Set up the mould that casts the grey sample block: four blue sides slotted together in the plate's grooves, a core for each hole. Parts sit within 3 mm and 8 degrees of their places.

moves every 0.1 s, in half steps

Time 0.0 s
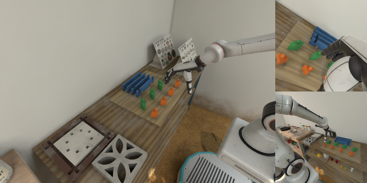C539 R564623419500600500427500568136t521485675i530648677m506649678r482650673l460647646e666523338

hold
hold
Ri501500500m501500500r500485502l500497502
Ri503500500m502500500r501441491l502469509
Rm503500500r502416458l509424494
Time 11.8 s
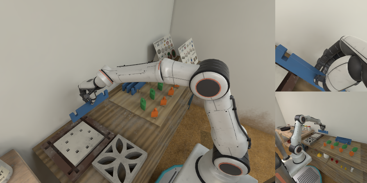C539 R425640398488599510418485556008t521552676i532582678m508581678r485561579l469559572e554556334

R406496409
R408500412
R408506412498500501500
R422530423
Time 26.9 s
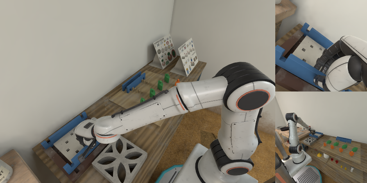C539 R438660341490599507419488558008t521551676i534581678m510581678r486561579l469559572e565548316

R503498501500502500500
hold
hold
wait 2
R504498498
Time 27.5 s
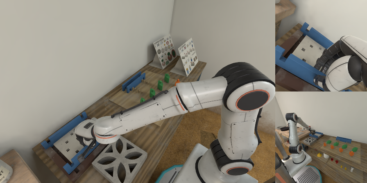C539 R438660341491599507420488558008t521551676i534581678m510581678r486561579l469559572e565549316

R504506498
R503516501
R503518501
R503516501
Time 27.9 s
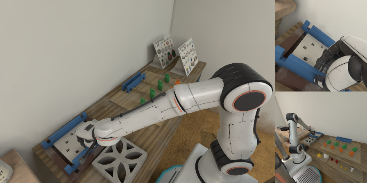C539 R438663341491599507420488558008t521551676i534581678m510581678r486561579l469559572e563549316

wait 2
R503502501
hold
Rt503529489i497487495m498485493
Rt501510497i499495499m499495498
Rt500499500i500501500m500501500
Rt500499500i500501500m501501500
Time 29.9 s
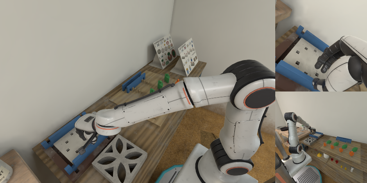C539 R440650346490599507420488558025t521543676i533590678m509589678r486557591l470554582e570547317

R542476604r500500503l500501502
R546496615501500502500
R546498617
R548496616
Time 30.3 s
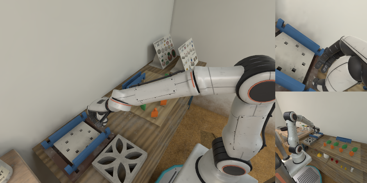C539 R448647367490599507419487558025t521543676i533590678m509589678r486557594l470555584e576545320

R549498618503500501500
R546498615
R544498612503500501500
R545498609503498501500
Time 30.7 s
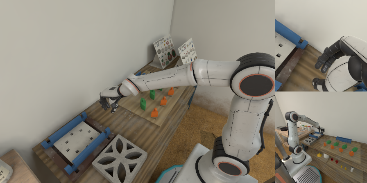C539 R459647395489599507419487557025t521543676i533590678m509589678r486557594l470555584e577546325

R545498609
R546498611503500503500
R547498615
R548498616
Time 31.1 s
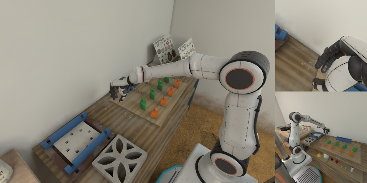C539 R469647420487599508419485557025t521543676i533590678m509589678r486557594l470555584e575548333

R547498615503500501500
R547498613
R546498615503500503500
R546498617
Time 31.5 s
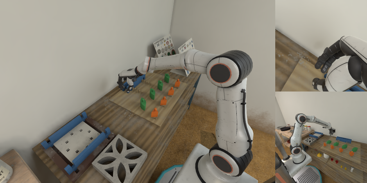C539 R479647446487599509419484556025t521543676i533590678m509589678r486557594l470555584e573552346

R546498615503500503500
R546496615
R546498617
R546498615503500503500
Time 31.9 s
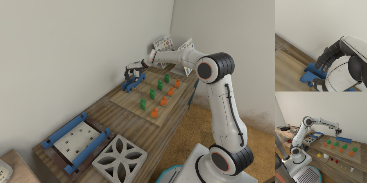C539 R490647472486599509418483555025t521543676i533590678m509589678r486557594l470555584e572561362

R545500614
R542512604
R536528589
R522542558
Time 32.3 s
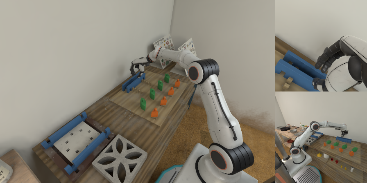C539 R499651495485598509418483555025t521543676i533590678m509589678r486557594l470555584e572575378

R508548523
R498534501
R498512496
R500498496503500501500
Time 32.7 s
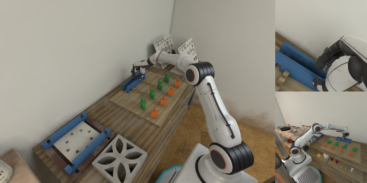C539 R500658499485598510419482555025t521543676i533590678m509589678r486557594l470555584e572579382

hold
hold
hold
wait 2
R498498495
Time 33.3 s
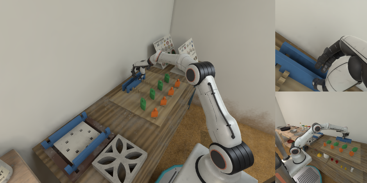C539 R500658498484598511419481555025t521543676i533590678m509589678r486557594l470555584e572578381

hold
hold
hold
R501510497
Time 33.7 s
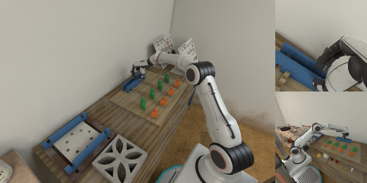C539 R500658498484598511419481555025t521543676i533590678m509589678r486557594l470555584e572578381

R501524497
R501530497
R500524500
R501512497
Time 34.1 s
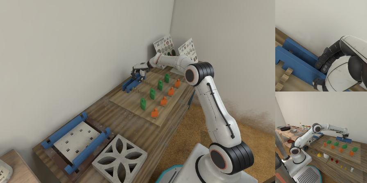C539 R500664498484598510419481555025t521543676i533590678m509589678r486557594l470555584e571580382

R501502497
hold
hold
Rt500502501i500497500m500497500
Rt500504501i500494500m500495500
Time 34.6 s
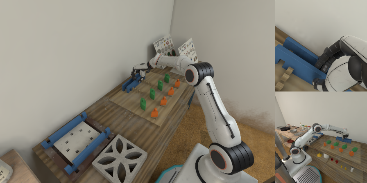C539 R500665498484598511419481555024t521544677i533589678m509589678r486557594l470555584e571580382

Rt500505500m500495500
Rt500507500i500494500m500494500
Rt500506500i500494500m500494500
Rt500505500i500497500m500498500
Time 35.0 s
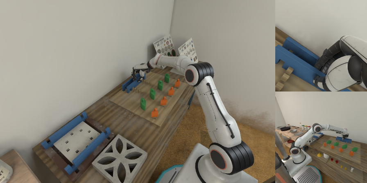C539 R500665498484598511419481555012t521549677i534583679m509583679r486557594l470555584e571580382

Rt501514495i499493497m500493496r500500498l501500499
Rt503529488i497486494m499487492r500500496l501501496
R501494497t505540481i496480491m499481489r500500496
R501470497t505539482m499482491r500500496l501501496
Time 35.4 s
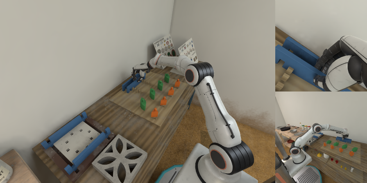C539 R500665498484598510419481555009t521551676i533581678m509581677r486557590l470556581e571580382

R499440498t505539483i496480492m498481491r500500496l501501497
R495408489r500500496l501501497
R487394475500498500500r500501496l500501497
R467410442501492497500m500482491r500501496l500501497
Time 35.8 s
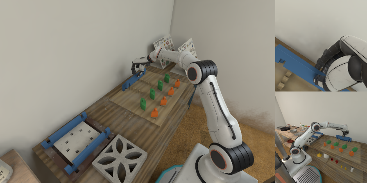C539 R499648496484598511418481555008t521551676i533581678m507581677r486558586l470557577e572574378

R448440409500486496500
R437472390500476496500r499501496l500501497
R436490386500468496500
R433498385498466495500
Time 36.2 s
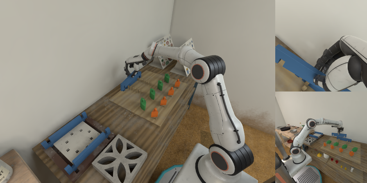C539 R486640474485598510410483540008t521551676i533581678m510581677r486559581l469559573e570564366

R432498384498464495500r500502498l500501499
R433500385498464496500
R433500385497464497500
R433498385497464497500
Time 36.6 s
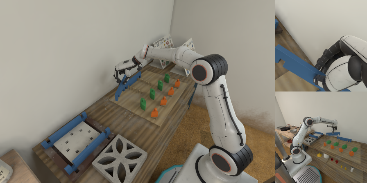C539 R471640450487599506402486515008t521551676i533581678m510581677r486560580l469560572e566561359

R432498384497462497500
R435500385497462497500
R434500387497464497500
R433498385497464499500
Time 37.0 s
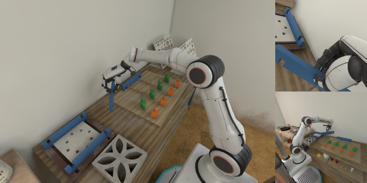C539 R455640424489599502401489488008t521551676i533581678m510581677r486560580l469560572e561560354

R433498385497464499500
R433500385496464500500
R434500387496464500500
R433498385496464500500
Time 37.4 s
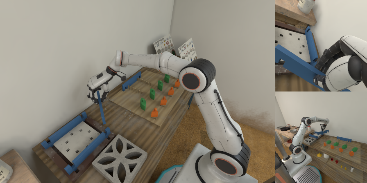C539 R440640399490599498408490462008t521551676i533581678m510581677r486560580l469560572e552563351

R436498386496464500500
R436498386496464502500
R434500387496464502500
R434498387496464502500
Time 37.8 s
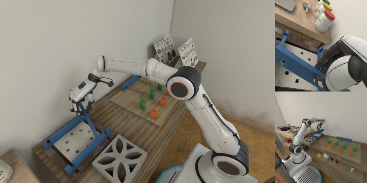C539 R425640375492599494422490438008t521551676i533581678m510581677r486560580l469560572e541569348

R434498387495464502500
R433498385495468502500
R435500389496474502500
R440506396497482503500
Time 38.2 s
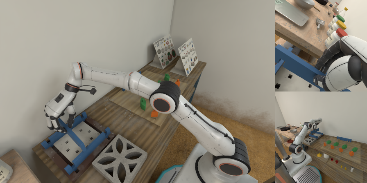C539 R410640349494599490439489421008t521551676i533581678m510581677r486560580l469560572e525584344

R448512409497490503500
R463522433
R479528463
R492518486
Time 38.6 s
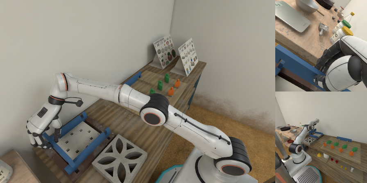C539 R401645334494599490443488419008t521551676i533581678m510581677r486560580l469560572e518593339

R499504498
hold
hold
hold
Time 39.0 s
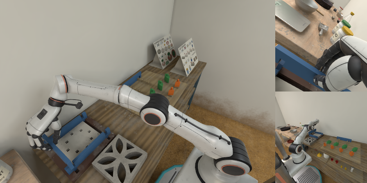C539 R400646334493599489443487419008t521551676i533581678m510581677r486560580l469560572e518592339

hold
R505496502
R506496504
hold
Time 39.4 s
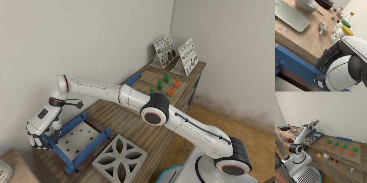C539 R401646334493599489443487419008t521551676i533581678m510581677r486560580l469560572e519592339

hold
R504498500
hold
R503498501502500499500
R503502501503498497500
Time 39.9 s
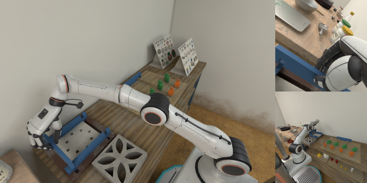C539 R401646334493599490443487419008t521551676i533581678m510581677r486560580l469560572e519592339

R503512501502496495500
R503526503
R504534500
R504530500
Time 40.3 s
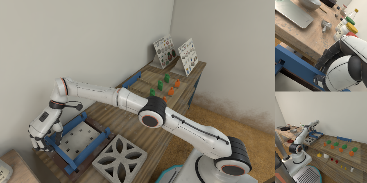C539 R401652335496599490444490418008t521551676i533581678m510581677r486560580l469560572e517596339

R503522501
R503510501
hold
Rt505540482i497481493m498483492r499501499
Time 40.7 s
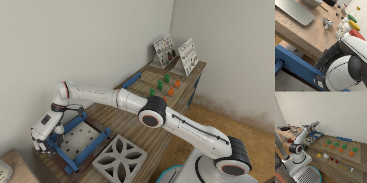C539 R401656335496599490444489418008t521551676i533581678m510581677r486560580l469560572e517596339

hold
hold
R503502501
R503510501
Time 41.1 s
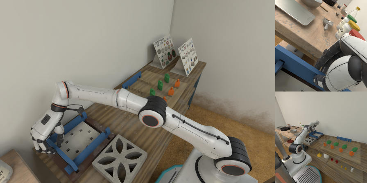C539 R401656335496599490444489418008t521551676i533581678m509581678r485561579l469560572e517596339

R503514501
R502512499
R504506498
hold
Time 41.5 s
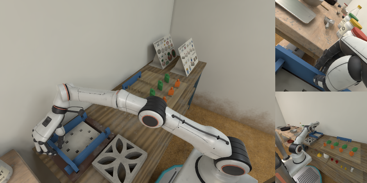C539 R401659335496599490444489418008t521551676i534581678m509581678r485561579l469560572e517596339

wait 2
R503496501
hold
R503504501
R504516500
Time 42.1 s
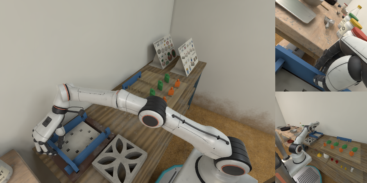C539 R401660335496599490444489418008t521551676i534581678m509581678r485561579l469560572e517596339

R504524500
R503520501
R502512499
R502504499
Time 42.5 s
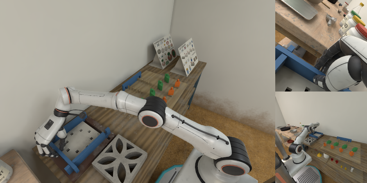C539 R401664335496599490444489418008t521551676i534581678m509581678r485561579l469560572e517596339

R504500500
hold
hold
Rt502521493i498490496m499491496
Rt500499500i500499500m500499500
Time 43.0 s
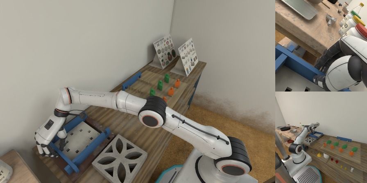C539 R401664335495599490444489418009t521551676i534581678m509581678r485561579l469560572e517596339

Ri500501500m500501500
Rt500499500i500502500m500502500
Rt500499500i500502500m500502500
Rt500498500i500503500m500503500
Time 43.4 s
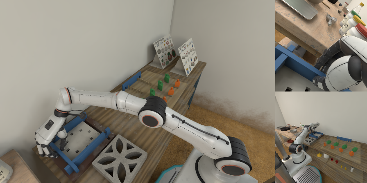C539 R401665335496599490444489418014t521548677i534584678m509583678r485561579l469560572e517596339

R502498499t500494500i500507500m500506500r500498505l501497503
Ri500505500l500498504
Rt500497500r501496506l501497508
Rr500499507l500499505
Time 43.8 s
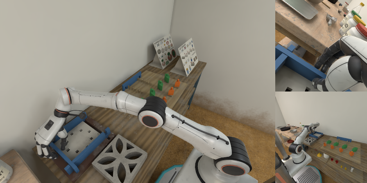C539 R401665335496599490444489418025t521543677i534589678m509589678r486558585l469557577e517596339

R503484501
R503458501r500500506l501500502
R509432511500502500500r500500503l501500502
R521416532500506500500r500500503l501500502
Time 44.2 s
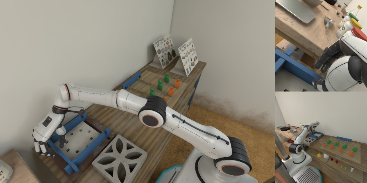C539 R401657335496599490444490418025t521543677i534589678m509589678r486557592l469556581e517595339

R534428561500512500500r500500502l500500502
R549462590502518499500l500500502
R559490607502526499500
R563496614502530499500l501499501
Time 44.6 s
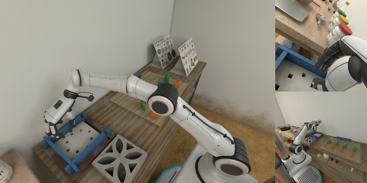C539 R411648354494599492433490427025t521543677i534589678m509589678r486557594l469556584e528581344

R565496615502532499500
R563498614504532500500
R563498614504532500500
R563498614504532498500
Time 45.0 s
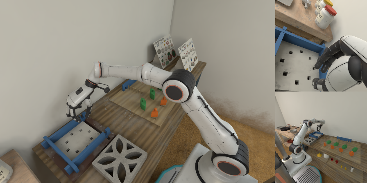C539 R424647379492600495417490445025t521543677i534589678m509589678r486557594l470555584e540571349

R563498616502534499500
R563498616503534501500
R563498614504532500500
R560498613504532500500
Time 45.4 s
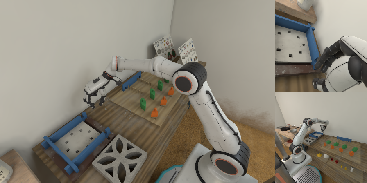C539 R438648405491600498406491468025t521543677i534589678m509589678r486557594l470555584e550566354

R561498615503532503500
R560498613503532503500
R562498617503534501500
R561498615503534501500
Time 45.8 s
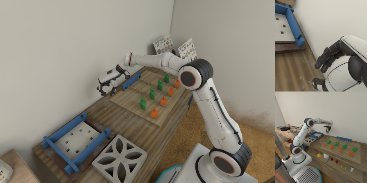C539 R451647431489599501401489493025t521543677i534589678m509589678r486557594l470555584e556566360

R561498615503532503500
R561498615503532503500
R561498615503534503500
R560498613502534505500
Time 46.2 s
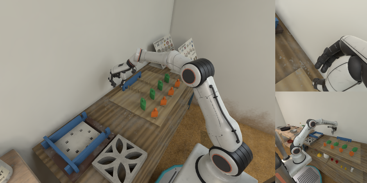C539 R465647457488599504403487518025t521543677i534589678m509589678r486557594l470555584e561569367

R560498613502532505500
R559498616503532503500
R559498616503532503500
R558498614502530505500
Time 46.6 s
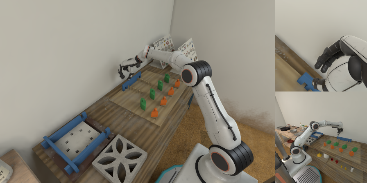C539 R479647483486599507410484542025t521543677i534589678m509589678r486557594l470555584e564575376

R557506612502526505500
R550524600503518503500
R536540576503512501500
R516550536
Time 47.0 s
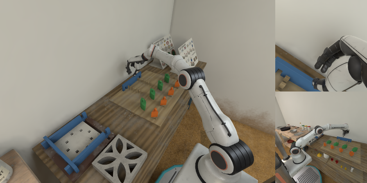C539 R490653504485598509418483554025t521543677i534589678m509589678r486557594l470555584e566590387

R501542508504502500500
R497520497
hold
hold
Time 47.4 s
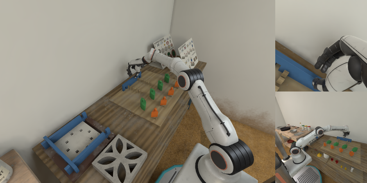C539 R491658506485598511418482555025t521543677i534589678m509589678r486557594l470555584e566591388

R498498496
R498500496
R498510496
R500522496501500502500
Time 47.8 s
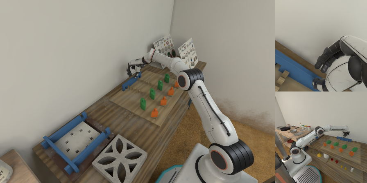C539 R490659505485598511418482555025t521543677i534589678m509589678r486557594l470555584e566591388

R500528496
R501524497
R501514497
hold
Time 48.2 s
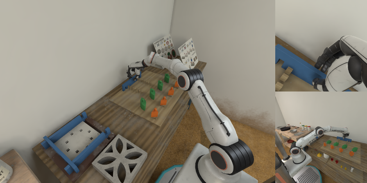C539 R490665505484598511419481555025t521543677i534589678m509589678r486557594l470555584e566591388

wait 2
R499498498
hold
Rt500506500i500494500m500495500
hold
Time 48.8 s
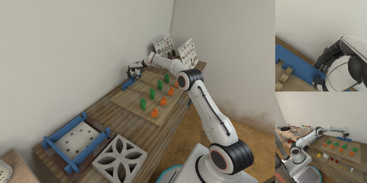C539 R490665505484598511419481555023t521544677i534588679m509589678r486557594l470555584e566591388

Ri500493500m500495500
Rt500505500i500493500m500495500
Rt500502500i500498499m500495500
Rt500500499m500494500
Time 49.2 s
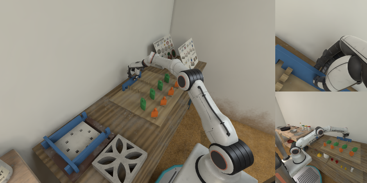C539 R490665505484598511419481555012t521548677i534582679m509582678r486557594l470555584e566591388

Rt501514495i498491497m499495497r500500498l500500499
Rt503530489i497484495m499489494r500500496l501501497
Rt505543482i496478492m498483490r500500496l501501496
Rt505541483r500500496l501501496
